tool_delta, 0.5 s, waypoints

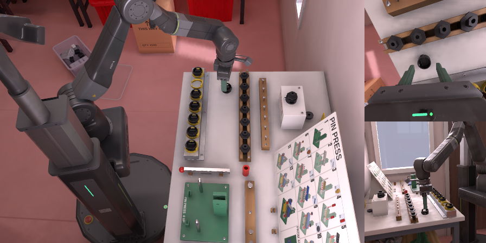R 58 1104 936, -1 100 0, -26 0 -97, 56. Base. Camera 1155, -9 82 56, 99 11 0

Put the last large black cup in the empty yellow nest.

R503497523501501500500
